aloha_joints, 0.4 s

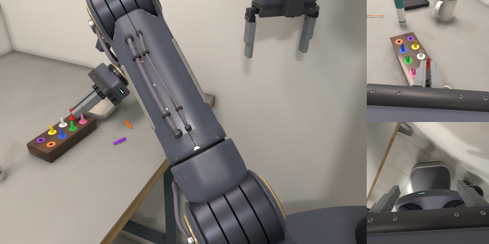R joints -34 24 15 80 -19 92 50, 377 5 199, 0 0 -100, 0 -100 0, 110. L joints 6 42 5 84 -76 96 -45, 479 429 44, -26 82 -50, 95 31 0, 6. Torso joints 346. Camera -231 340 474, 80 -18 -57, -22 -97 0
[0.096, 0.725, 0.084, 1.471, -1.322, 1.681, -0.793, 0.06, -0.591, 0.422, 0.257, 1.397, -0.335, 1.604, 0.875, 1.00, 0.346]

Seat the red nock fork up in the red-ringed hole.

[0.097, 0.725, 0.083, 1.472, -1.322, 1.680, -0.793, 0.19, -0.591, 0.422, 0.257, 1.397, -0.335, 1.604, 0.875, 1.00, 0.346]
